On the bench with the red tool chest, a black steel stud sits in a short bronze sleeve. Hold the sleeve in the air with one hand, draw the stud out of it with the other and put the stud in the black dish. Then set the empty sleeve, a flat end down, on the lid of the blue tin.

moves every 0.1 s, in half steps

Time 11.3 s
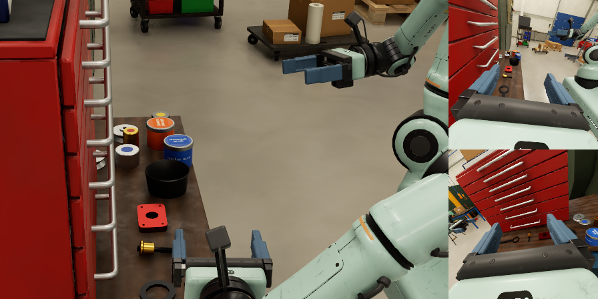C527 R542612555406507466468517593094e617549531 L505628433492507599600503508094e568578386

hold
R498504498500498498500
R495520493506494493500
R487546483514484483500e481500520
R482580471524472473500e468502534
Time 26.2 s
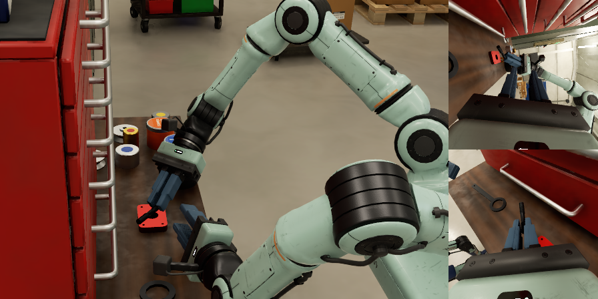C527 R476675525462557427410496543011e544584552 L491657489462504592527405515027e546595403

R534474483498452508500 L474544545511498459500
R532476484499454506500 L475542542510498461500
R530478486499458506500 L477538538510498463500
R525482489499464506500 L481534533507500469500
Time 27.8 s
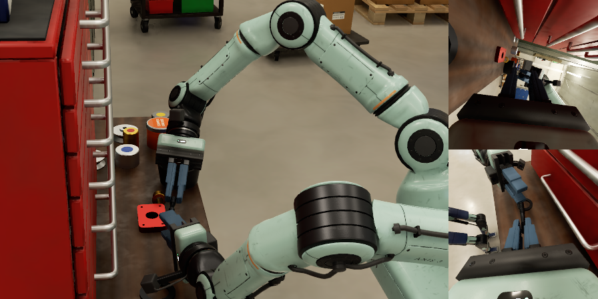C527 R485668521493555417401489501011e541586551 L483668501455509589490401505027e539606411

L490500510500458502500
L489502512500454502500e495492534
L489502512500452502500
L490504510500452502500
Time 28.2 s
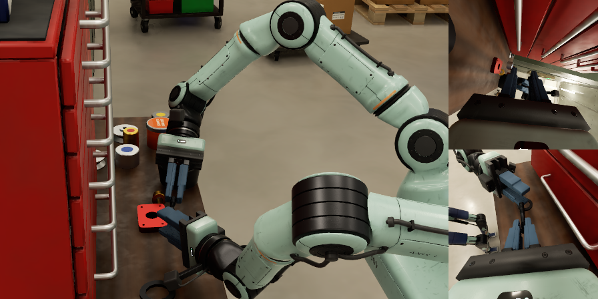C527 R485668521493555417401489501011e541586551 L481668503433508574490401502027e538605415

L488504508500450502500
L490504506500452502500
L494506507498458502500e487550512
L500508510498468502500e485616454
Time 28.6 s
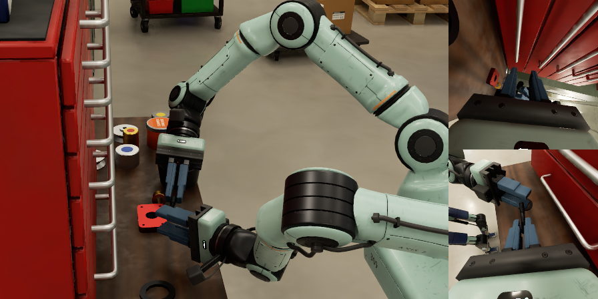C527 R485668521493555417401489501011e541586551 L480669505416507554491400500027e537608423

L497504505500472502500e494670417
L492494498502472502500e506684428
L487490495501466504500e515670470
R502500500 L488492499499458504500e515644524
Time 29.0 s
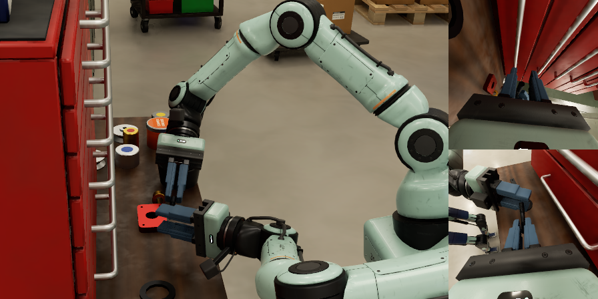C527 R485668521493555417401489501011e541586551 L479668506408506539492400498027e536636412

L491498502499454504500e514618556
Re502500500 L495502505499452504500e516600577
L497502505499452504500
L497504505500452502500
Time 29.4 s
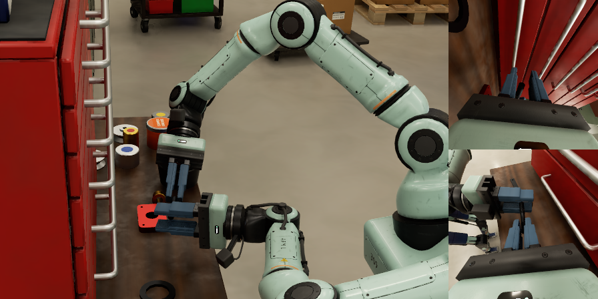C527 R485668521493555417401489501011e541586551 L477668506401505511495400497027e539654424

L499500506502452502500
L501500506501452504500e518532604
L503500507501452504500e526534606
L503502507499452504500
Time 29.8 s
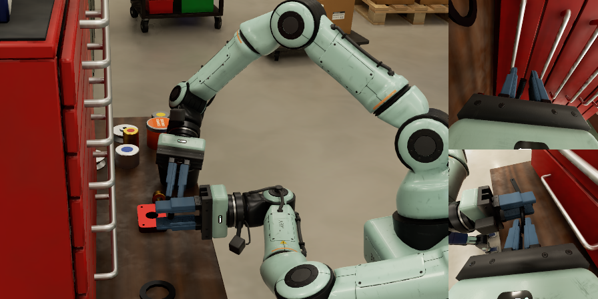C527 R485668521493555417401489501011e542586551 L477669507401503483498400495027e541660441

L503502507500452502500
L505502507500452502500
L505500507502452502500
L507500508499454504500e550490619
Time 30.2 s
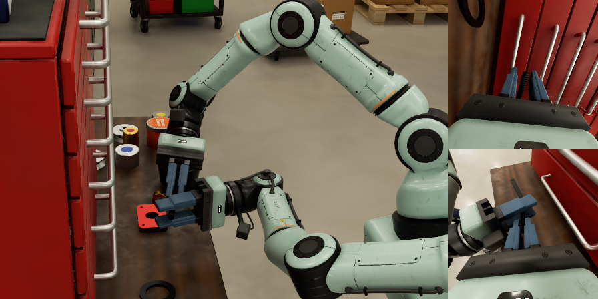C527 R485668521493555417401489501011e541585551 L478669509410502456501400495027e547659460

L505500507500458502500
L505504505500464502500
L505502507500470502500
L503502507500476502500
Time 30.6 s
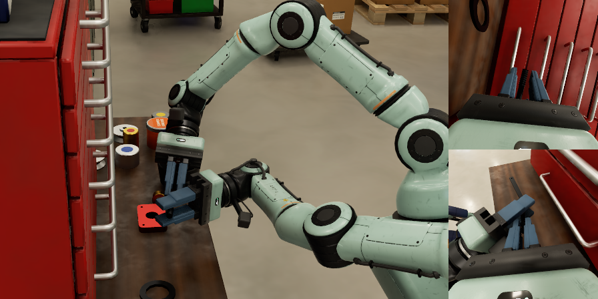C527 R484668523493556418401489501011e541586552 L478669510421500438504400495028e556656478

L502502502500482500500
L502502498
hold
L504498491
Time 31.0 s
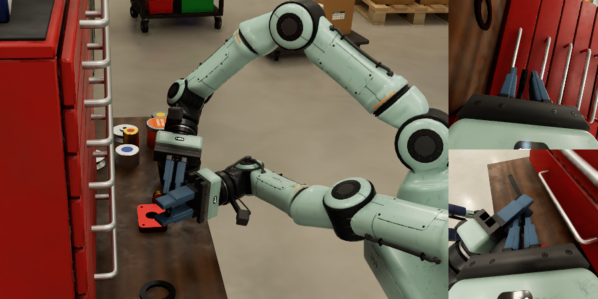C527 R483669524492557418401488501011e541586552 L478669511423500436505400494028e566650490

hold
hold
hold
hold
L505496489497498497513e469518465
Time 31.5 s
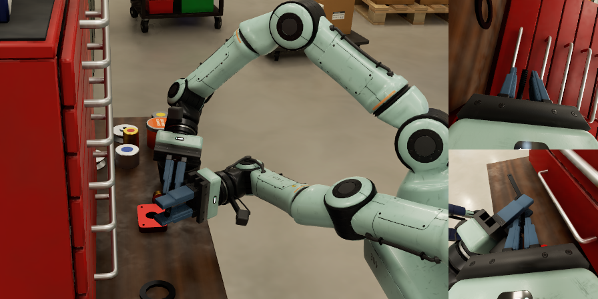C527 R483669524492558419401487501011e541586552 L478669511423500436505400494029e566650491

L505496485497502495500e438534425
L507494477497510495500
R510500484 L505492468497516497500
L504492470497524497500
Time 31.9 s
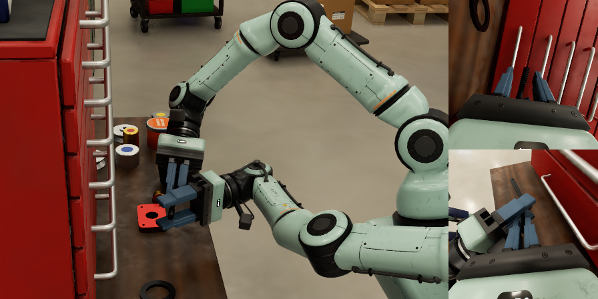C527 R485668521493555417401489501011e541586551 L479669509417501444502400495041e554658474

L506496475498534498500
L503496476498542498500
L504498480498546498500
L503498484499548496500
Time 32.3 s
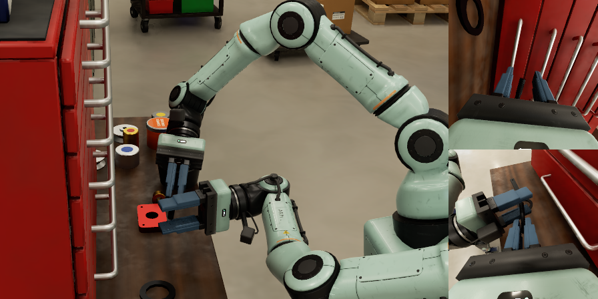C527 R485668521493555417401489501011e542586551 L480668505406502466499400495041e547664454

L502498492501550496500
L501498494501550496500
L501500496500548498500
L502500498500546498500e490490404
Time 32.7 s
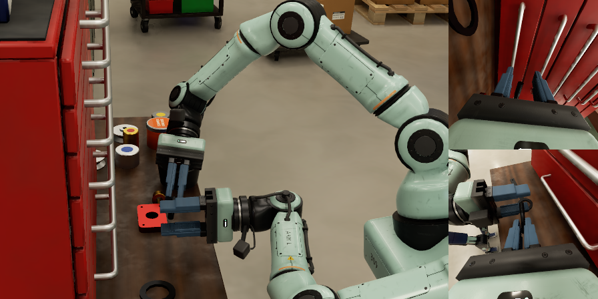C527 R485668521493555417401489501011e541586551 L480668504400505494496400496041e544666435

L502500498500540498500
L502500498498534498500
L502502498498524498500
L502500500500516498500
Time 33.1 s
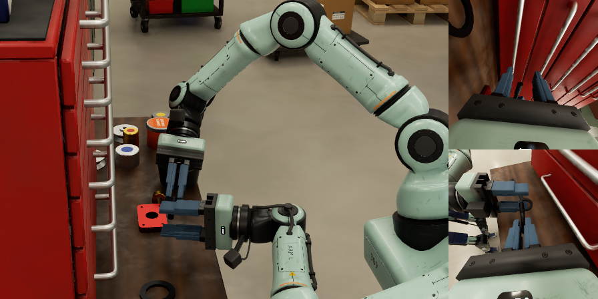C527 R485668521493555417401489501011e542586551 L480668504401506513494400497041e543664422

hold
hold
hold
L498500502500506500486
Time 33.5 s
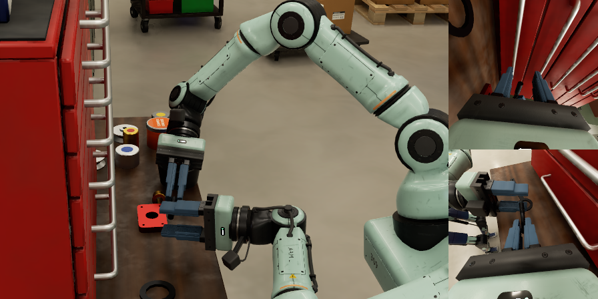C527 R485668521493555417401489501011e542586551 L480668504401506515493400497041e543664420

L499500504500514500500
L498500508500530500500
L501500513500542498500
L501502513500552498500
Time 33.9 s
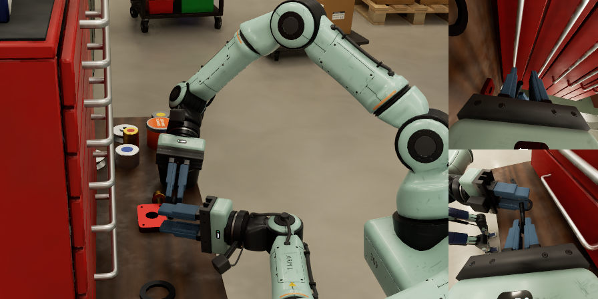C527 R485668521493555417401489501011e542586551 L480668506406507532492400498027e543661414

L505502513501556496500
L505502513501558496500
L507502514499560496500
L507502514500560498500e506452444
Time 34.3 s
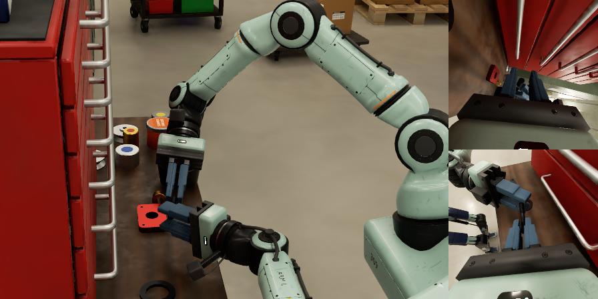C527 R485668521493555417401489501011e542586551 L481668508422508562490400501027e544655401

L510502512500560498500e503452456
L510502510500558498500e505468466
L510502508499556496500e509494477
L509504506499550496500e514526491
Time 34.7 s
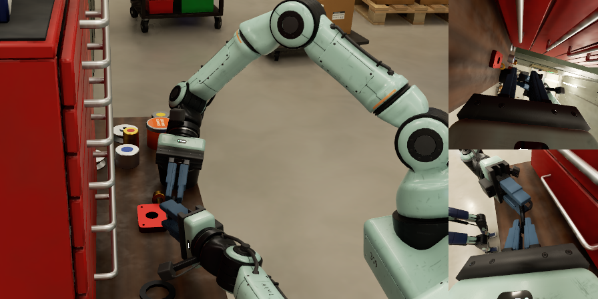C527 R485668521493555417401489501011e541585551 L482668510447508584490401504027e545649395

L507504506498542498500
L505504503498530498500
L504502501498520500500
L502502500500512500500
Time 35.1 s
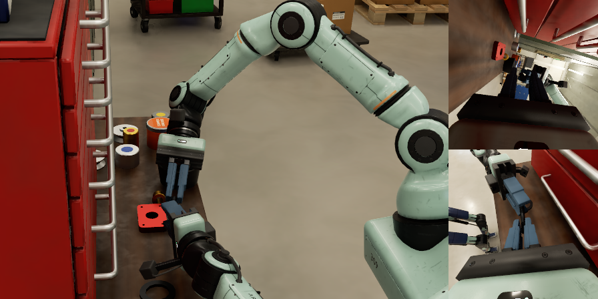C527 R485668521493555417401489501011e542586551 L483669511462510592490401506027e547655395

hold
hold
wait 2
L500500500500500500472
hold
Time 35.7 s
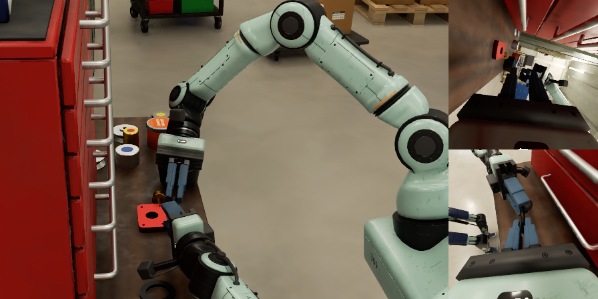C527 R485668521493555417401489501011e542586551 L483669511464509593490401506027e548657395

hold
hold
hold
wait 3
R500500500500500500535
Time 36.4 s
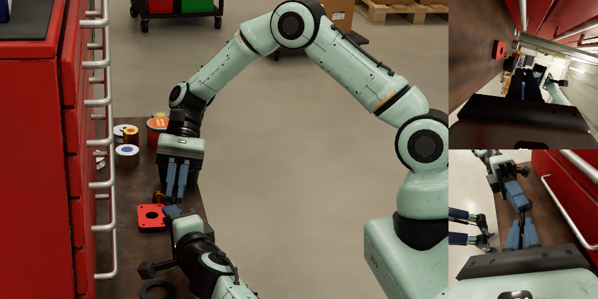C527 R485668521493555417401489501011e542586551 L483669511464509593490401506011e548657395

hold
hold
hold
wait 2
R499500504
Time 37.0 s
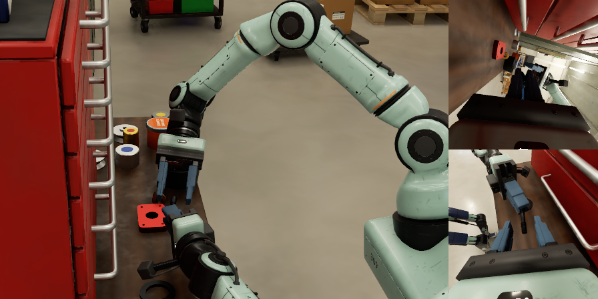C527 R485668521493555417401489501046e542586551 L483669511464509593490401506011e548657395

R499500512
R499502531504498499500
R499504551510498500500
R494510566520498500500
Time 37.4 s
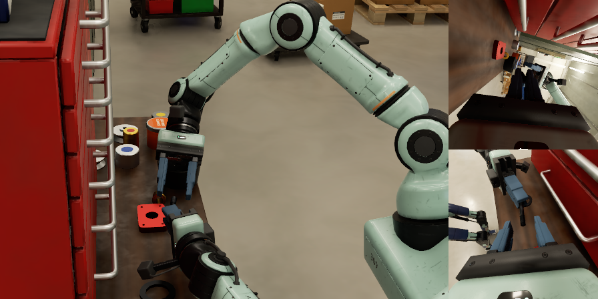C527 R485668527494558419401489500046e542586552 L483669511464509593490401506011e548657395

R489518571533496501500
R486522566543494499500
R483526560551494501500
R482526555553494501500
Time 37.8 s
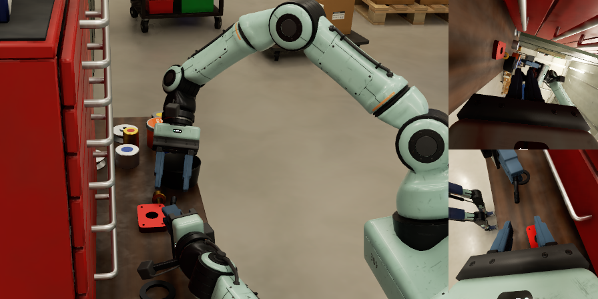C527 R482672538496576435401490495046e541586551 L483669511464509593490401506011e548657395

R482526553555494502500
R482526553555494500500
R481524551555496500500
R481524551553496499500
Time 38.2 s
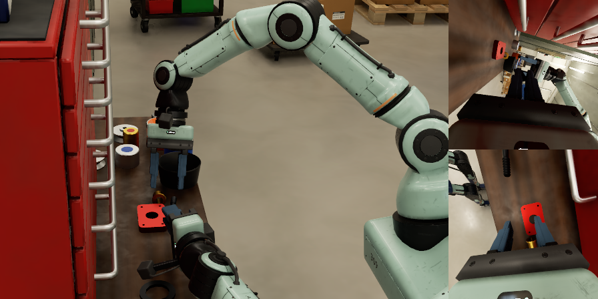C527 R479677547498593463401493489046e540583545 L483669511464509593490401506011e548657395

R483524551553494501500
R483522551553494501500
R483520550549494500500
R484516544545496500500
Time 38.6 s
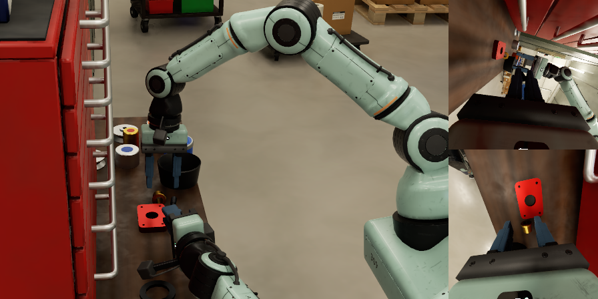C527 R476681555498600491401497484046e537583538 L483669511464509593490401506011e548657395

R486512536537496500500
R490508527529496500500
R494506519518498500500
R497504512512498501500
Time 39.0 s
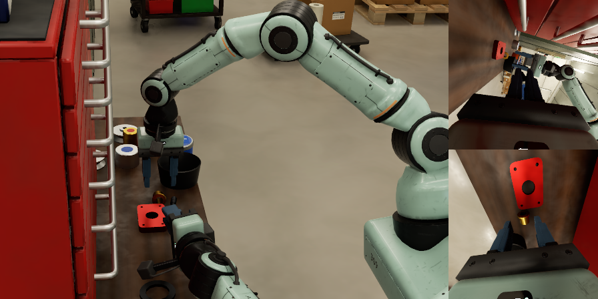C527 R475682560499600507402500482046e535584532 L483669511464509593490401506011e548657395

hold
hold
hold
R500506500
R500514500
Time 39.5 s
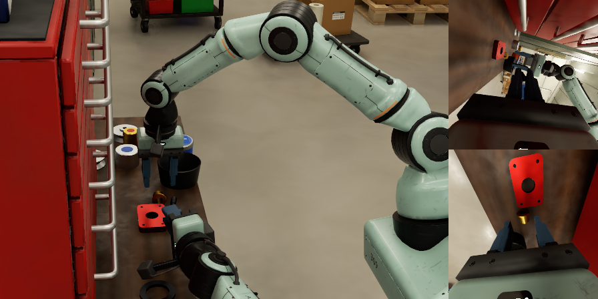C527 R475682561498600509402500481046e535584532 L483669511464509593490401506011e548657395

R500528502
R497540503500502500500
R497546505
R499546506
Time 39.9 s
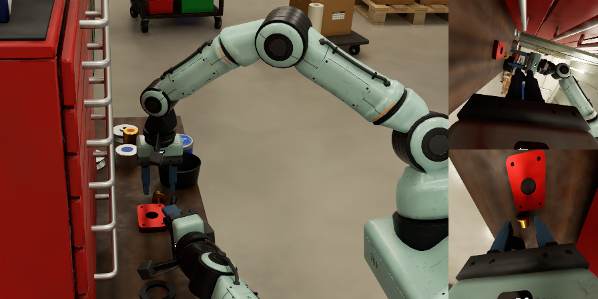C527 R474688561498600509402500482046e533587532 L483669511464509593490401506011e548657395

R499540504
R499532504
R500524502
R500514502
